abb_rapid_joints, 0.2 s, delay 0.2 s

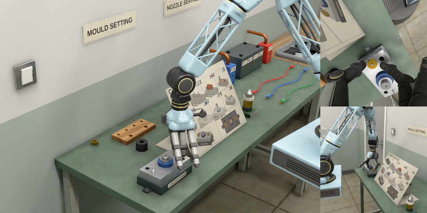R joints -12 33 36 119 -31 38 -84, 477 373 91, 0 0 -100, -89 46 0, 37, tips 0 -33 176, 30 125 157, 0 28 178, -30 125 157. Torso joints 528. Base. Camera -574 1440 1023, 66 -61 -45, -67 -74 2
MoveAbsJ [-12.4,32.6,36.0,119.1,-31.0,37.8,-83.6], vmax, fine, tool0;
g_MoveTo 37.2;
Set_thumb [0.0,-32.8,176.3];
Set_index [30.3,125.1,156.6];
Set_middle [0.0,27.6,178.0];
Set_ring [-30.3,124.9,156.8];
Set_torso [528.0];
Set_base [0.0,0.0,0.0];

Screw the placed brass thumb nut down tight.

MoveAbsJ [-8.3,34.4,41.3,118.9,-35.9,39.9,-101.3], vmax, fine, tool0;
g_MoveTo 34.8;
Set_thumb [0.0,-30.8,176.0];
Set_index [30.3,124.5,157.2];
Set_middle [0.0,27.8,177.9];
Set_ring [-30.3,124.6,157.2];
Set_base [0.1,0.0,0.0];
